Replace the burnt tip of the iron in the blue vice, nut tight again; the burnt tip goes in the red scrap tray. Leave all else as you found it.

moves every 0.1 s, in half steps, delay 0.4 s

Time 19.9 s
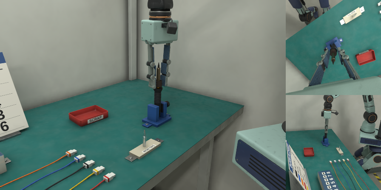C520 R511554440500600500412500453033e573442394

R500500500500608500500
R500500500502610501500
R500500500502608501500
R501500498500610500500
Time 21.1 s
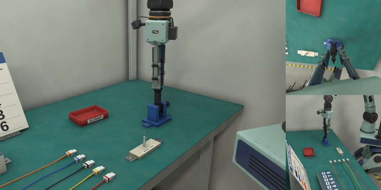C520 R511554440500600500538500593033e568442389

hold
R500500500500500500467
hold
hold
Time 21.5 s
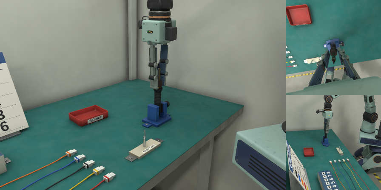C520 R511554440500600500560500580033e567442387

hold
hold
hold
R500500500500488500500
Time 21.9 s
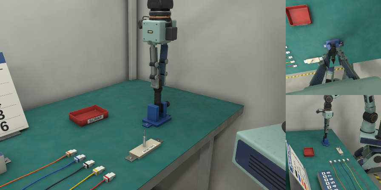C520 R511554440500600500560500580024e567442387

R500500500500460500500
R500500500500432500500
R500500500500410500500
R500500500500396500500
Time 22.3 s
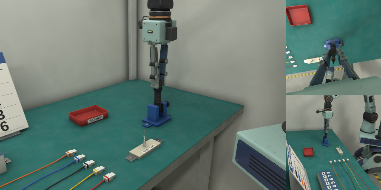C520 R511554440500600500558500582024e567442387

R500500500500394500500
R500500500499392497500
R501500498499392497500
R501500498498390499500
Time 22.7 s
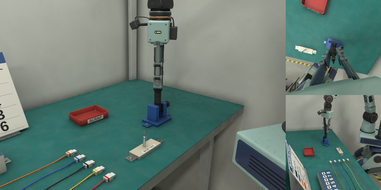C520 R511554440500600500507500600024e568442388

R501500498498392499500
R501500498498390499500
R501498498498390499500
R501498498499392497500
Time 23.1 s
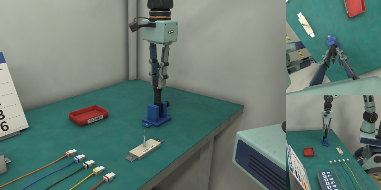C520 R511554440500600500424500565024e570442390

R501498498499390497500
R501498498499390497500
R501498498499390497500
R501498498501390498500
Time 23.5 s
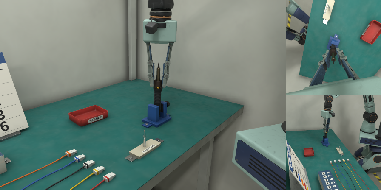C520 R511554440499600500400499499024e572442391

R501498498501390498500
R503498499501390498500
R503498499501392498500
R503498499501390498500
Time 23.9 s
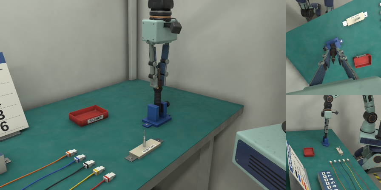C520 R511554440499600500434499425024e573442393

R503498499501390498500
R503498499501390498500
R502498501501390498500
R502498501501392498500
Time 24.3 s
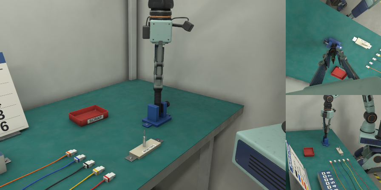C520 R511554440499600499521500402024e575442396

R502498501501392498500
R502498501501390498500
R502498501501388498500
R502498501501390498500
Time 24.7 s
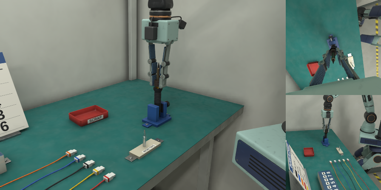C520 R511554440500600499586500450024e576442398

R502498501501392498500
R502498501501402498500
R502498501501426498500
R502500501501448498500
